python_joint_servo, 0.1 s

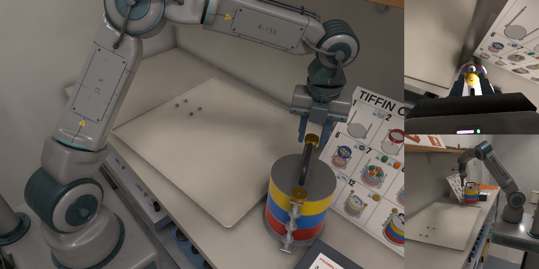R joints -12 35 -54 87 30 72 -76, 555 -208 205, 1 1 -100, 51 -86 0, 34. Torso joints 514. Base. Camera 55 -482 668, 45 62 -64, 79 -62 -5
arm.servo_j([-0.218, 0.613, -0.938, 1.524, 0.519, 1.262, -1.328])
arm.gripper.move(0.034)
torso.move(0.514)
base.move(0.000, 0.000, 0.000)

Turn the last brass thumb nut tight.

arm.servo_j([-0.164, 0.577, -0.835, 1.521, 0.443, 1.240, -1.655])
